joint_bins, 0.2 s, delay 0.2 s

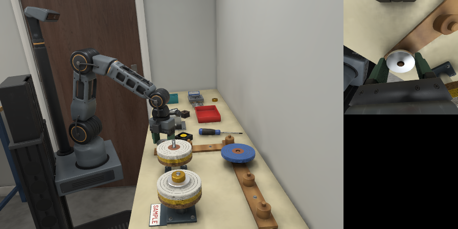R joints 38 6 118 0 56 107, 353 -226 52, 0 0 -100, 58 -81 0, 64. Torso joints 376. Base. Camera 55 -1161 535, 32 88 -35, 93 -37 -8

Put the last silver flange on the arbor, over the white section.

129 126 125 128 133 127 153 128 128 128 128
